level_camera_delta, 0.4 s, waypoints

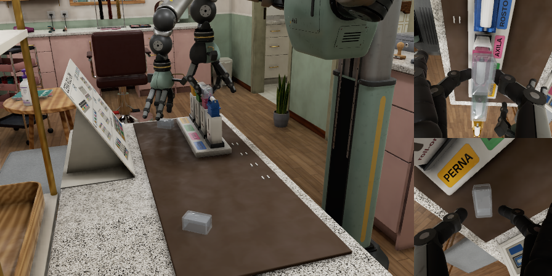R -160 401 1292, -1 100 -1, -35 -1 -94, 45, tips 0 -32 145, 23 99 132, 0 30 147, -23 103 129. L -11 291 1154, 1 100 -1, -97 1 -24, 24, tips 0 21 144, 23 -82 144, 0 -21 145, -23 -87 141. Base. Camera 1231, -1 37 93, 100 3 0

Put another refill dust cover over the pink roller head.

R498501500500500500501t500500500i500505496m500500500r500500500 L501514499500500499485t500472486i500500500m500544476r500498499 B500500500
